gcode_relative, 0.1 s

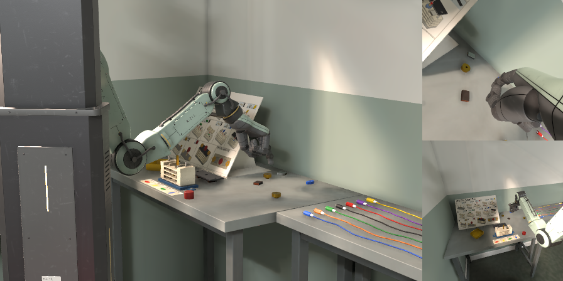R 397 -473 82, -14 -9 -99, 54 -84 0, 0, tips 41 93 113, 37 132 145, 7 48 77, -13 45 71. Base. Camera -1643 -488 545, 98 7 -19, 7 -100 0

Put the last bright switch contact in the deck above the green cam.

G91 G1 X-1.8 Y-24.7 Z-7.3 A1.1 B-1.6 C0.0 S0.0
